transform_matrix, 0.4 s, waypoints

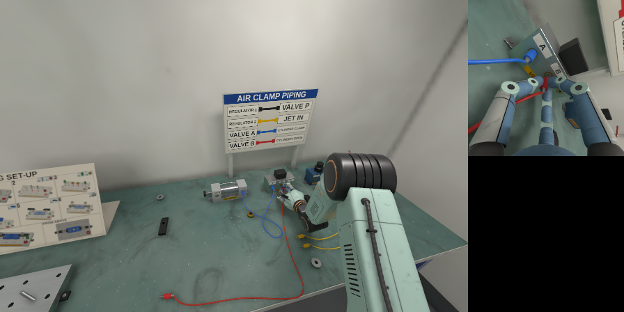R 634 -206 899, 96 -6 -28, 9 -88 46, 9, tips 0 -14 147, 9 5 146, -10 8 147. Base. Head -13 33. Camera 60 189 1528, 81 -19 -55, -23 -97 0
matrix: 0.275 0.086 0.958 0.634 0.468 -0.882 -0.056 -0.206 0.840 0.464 -0.282 0.899; gripper: 0.009; thumb: 0.000 -0.014 0.147; index: 0.009 0.005 0.146; middle: -0.010 0.008 0.147
base: 0.000 0.000 0.000
head: -0.233 0.584

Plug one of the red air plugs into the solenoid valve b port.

matrix: 0.275 0.086 0.958 0.639 0.468 -0.882 -0.056 -0.205 0.840 0.464 -0.283 0.899; gripper: 0.000; thumb: 0.000 -0.007 0.144; index: 0.005 0.002 0.144; middle: -0.004 0.002 0.143
